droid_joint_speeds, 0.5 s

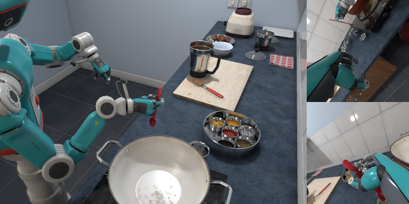R joints 19 9 -15 117 -20 -53 110, 442 -111 236, 84 52 -17, 53 -85 4, 5, tips 11 20 72, 12 39 73, 4 30 42, -7 28 37, -15 27 34. L joints 34 51 -22 130 70 -84 2, 298 120 182, 0 0 -100, -64 77 0, 16, tips 10 -13 72, 11 -48 73, 4 -29 49, -6 -27 43, -14 -26 39. Torso joints 445. Camera 237 -654 655, 26 76 -60, 95 -32 0

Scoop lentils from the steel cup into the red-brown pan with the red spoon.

[0.58, -0.12, -0.41, -1.17, -0.65, -0.31, 0.78, 1.00, 0.000, 0.000, 0.000, 0.000, 0.000, 0.000, 0.000, 0.000, 0.000, 0.000, 0.000, 0.000, 0.000, 0.000, 0.000, 0.00, 0.00, 0.00, 0.01, 0.00, 0.00, 0.00, 0.75, 0.000, 0.000, 0.000, 0.000, 0.000, 0.000, 0.000, 0.000, 0.000, 0.000, 0.000, 0.000, 0.000, 0.000, 0.000, -0.001]
